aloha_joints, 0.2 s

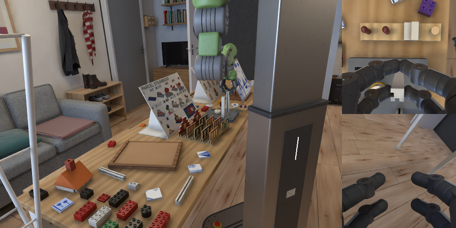R joints 80 -36 49 20 113 -66 -72, 321 -364 636, 88 -22 -42, 5 -84 55, 29, tips 18 -23 147, 18 22 147, -18 22 147, -18 -22 147. L joints -44 -12 82 33 34 -106 115, 442 -158 910, 18 -18 -97, -80 -60 -4, 0, tips 19 6 143, 18 -5 143, -18 -14 146, -18 12 146. Torso joints 721. Base. Camera -694 693 1278, 87 -35 -34, -39 -92 -7
[-0.773, -0.203, 1.431, 0.567, 0.595, -1.859, 2.005, 0.00, 0.019, 0.006, 0.143, 0.018, -0.005, 0.143, -0.018, -0.014, 0.146, -0.018, 0.012, 0.146, 1.393, -0.633, 0.863, 0.354, 1.981, -1.152, -1.252, 0.23, 0.018, -0.023, 0.147, 0.018, 0.022, 0.147, -0.018, 0.022, 0.147, -0.018, -0.022, 0.147, 0.721, 0.000, 0.000, 0.000]

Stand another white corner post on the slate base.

[-0.772, -0.216, 1.423, 0.581, 0.584, -1.835, 1.993, 0.00, 0.019, -0.009, 0.135, 0.018, 0.017, 0.130, -0.018, 0.017, 0.130, -0.018, -0.018, 0.130, 1.393, -0.633, 0.863, 0.355, 1.981, -1.153, -1.252, 0.24, 0.018, -0.023, 0.147, 0.018, 0.023, 0.147, -0.018, 0.023, 0.147, -0.018, -0.023, 0.147, 0.721, 0.000, 0.000, 0.000]
